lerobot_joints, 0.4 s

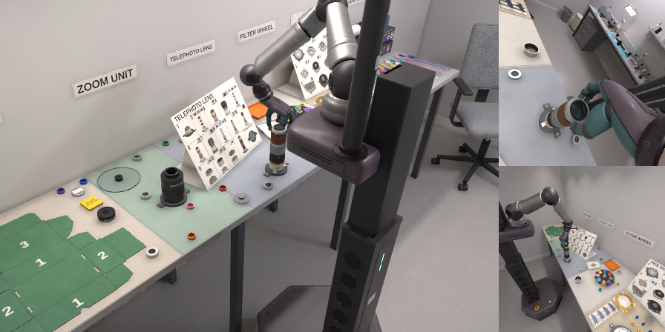R joints 44 71 49 103 110 -84 7, 391 -121 194, -1 1 -100, -80 -60 1, 50, tips 16 14 124, 23 80 125, 6 78 125, -10 43 56, -22 42 51. Torso joints 912. Base. Camera -538 1065 1056, 55 -61 -57, -73 -69 3
{"j1.pos": 44.1, "j2.pos": 71.5, "j3.pos": 48.9, "j4.pos": 103.2, "j5.pos": 109.8, "j6.pos": -84.0, "j7.pos": 6.5, "grip.pos": 53, "thumb_x.pos": 15.5, "thumb_y.pos": 13.6, "thumb_z.pos": 124.0, "index_x.pos": 23.3, "index_y.pos": 79.8, "index_z.pos": 125.1, "middle_x.pos": 5.9, "middle_y.pos": 78.4, "middle_z.pos": 125.0, "ring_x.pos": -9.9, "ring_y.pos": 43.2, "ring_z.pos": 56.1, "little_x.pos": -21.9, "little_y.pos": 42.1, "little_z.pos": 50.7, "t1.pos": 912.1, "forward.pos": 0.0, "left.pos": 0.0, "turn_left.pos": 0.0}

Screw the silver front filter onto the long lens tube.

{"j1.pos": 54.6, "j2.pos": 75.5, "j3.pos": 51.1, "j4.pos": 92.4, "j5.pos": 134.3, "j6.pos": -79.2, "j7.pos": 35.3, "grip.pos": 37, "thumb_x.pos": 19.5, "thumb_y.pos": 31.9, "thumb_z.pos": 121.2, "index_x.pos": 22.9, "index_y.pos": 69.8, "index_z.pos": 124.2, "middle_x.pos": 5.9, "middle_y.pos": 71.1, "middle_z.pos": 123.9, "ring_x.pos": -10.0, "ring_y.pos": 43.4, "ring_z.pos": 56.0, "little_x.pos": -21.6, "little_y.pos": 42.2, "little_z.pos": 50.7, "t1.pos": 913.5, "forward.pos": 0.0, "left.pos": -0.1, "turn_left.pos": 0.0}
